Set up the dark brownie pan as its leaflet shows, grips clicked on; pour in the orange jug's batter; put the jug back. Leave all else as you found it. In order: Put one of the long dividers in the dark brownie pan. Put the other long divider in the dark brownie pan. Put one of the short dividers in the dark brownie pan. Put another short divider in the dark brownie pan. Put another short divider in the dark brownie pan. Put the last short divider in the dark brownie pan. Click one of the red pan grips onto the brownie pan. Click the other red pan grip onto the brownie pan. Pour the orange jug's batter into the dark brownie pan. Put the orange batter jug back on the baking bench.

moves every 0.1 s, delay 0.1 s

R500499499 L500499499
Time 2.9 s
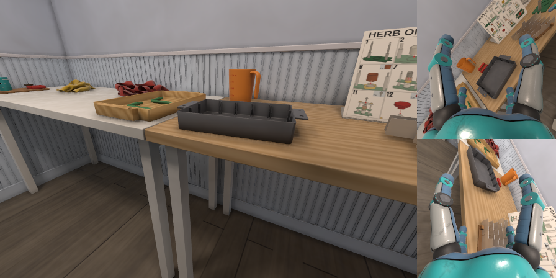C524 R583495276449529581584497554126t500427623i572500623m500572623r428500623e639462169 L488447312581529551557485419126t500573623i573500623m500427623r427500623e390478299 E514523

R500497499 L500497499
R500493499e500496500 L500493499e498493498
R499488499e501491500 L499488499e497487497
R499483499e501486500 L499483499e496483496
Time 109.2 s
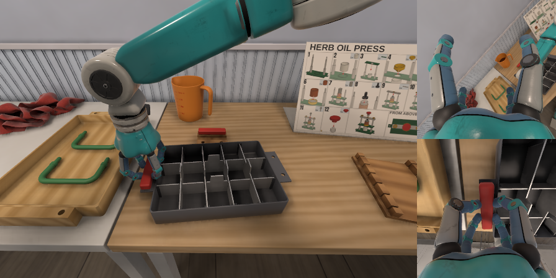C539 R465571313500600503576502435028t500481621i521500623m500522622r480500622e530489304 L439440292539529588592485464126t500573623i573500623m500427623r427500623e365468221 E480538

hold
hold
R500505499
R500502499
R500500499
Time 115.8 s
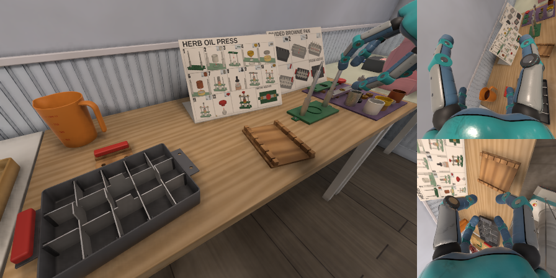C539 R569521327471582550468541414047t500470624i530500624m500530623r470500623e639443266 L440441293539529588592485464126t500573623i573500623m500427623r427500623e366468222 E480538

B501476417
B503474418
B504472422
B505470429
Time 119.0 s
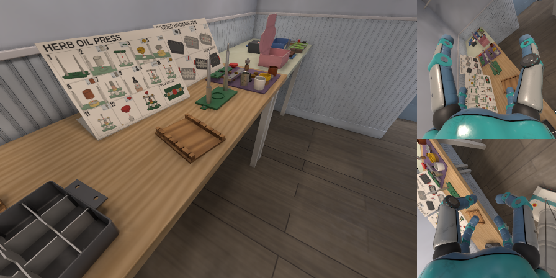C541 R600520298490582556441541430047t500470624i530500624m500530623r470500623e645443217 L467440309566529569574485435126t500573623i573500623m500427623r427500623e373467268 E500540

E655516
R499498499 L499498498 E645515
R499498500 L498499499 E626513
R500499502 L498499500 E598510
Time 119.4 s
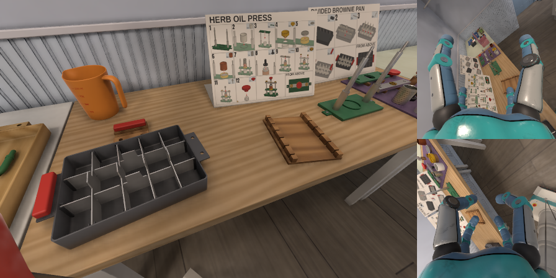C545 R625519223526582551411541481047t500470624i530500624m500530623r470500623e611441131 L526438313595529514519485403126t500573623i573500623m500427623r427500623e426466337 E537544

R500499501 E564507
hold
hold
hold
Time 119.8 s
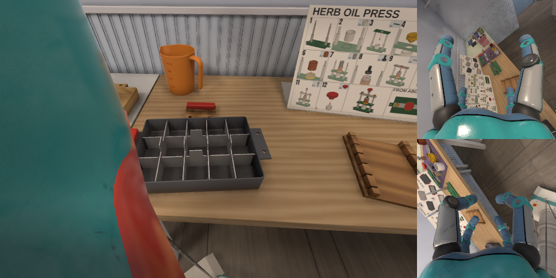C547 R617518182542582539409541512047t500470624i530500624m500530623r470500623e573440100 L553437300594529482485485402126t500573623i573500623m500427623r427500623e468465356 E557546

hold
hold
hold
L498500500t500499500i499500500m500501500r501500500
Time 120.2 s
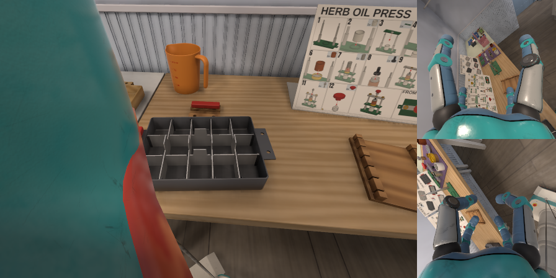C547 R616518180542582538410541513047t500470624i530500624m500530623r470500623e571440099 L555437299594529480484485402126t500573623i573500623m500427623r427500623e470465357 E558546

L495509505499499503500t500491500i491500500m500509500r509500500
L490519511499498506500t500488500i488500500m500512500r512500500
L485529516499498508500t500489500i489500500m500511500r511500500
L481537520498497510500t500492500i489500500m500511500r511500500
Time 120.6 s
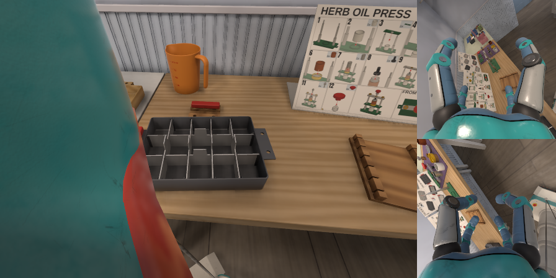C547 R616518180542582538410541514047t500470624i530500624m500530623r470500623e571440099 L553441301593532481486484402116t500565624i565500624m500435624r435500624e466466357 E558546

L480542523497496512500t500494500i489500500m500511500r511500500
L480542523498496512500t500495500i489500500m500511500r511500500
L480542523498496513500t500495500i489500500m500511500r511500500
L479542523498495513500t500494500i489500500m500511500r511500500
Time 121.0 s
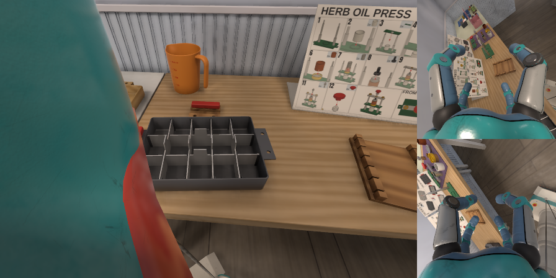C547 R616518180542582538410541513047t500470624i530500624m500530623r470500623e571440099 L544461312586548485495478402092t500555624i550500623m500450623r450500623e445473357 E558546

L479542523498495513500t500492500i489500500m500511500r511500500
L479543522498495513500t500491500i488500500m500512500r512500500
L480542523498494514500t500491500i488500500m500512500r512500500
L480542523498493515500t500491500i494500500m500506500r506500500
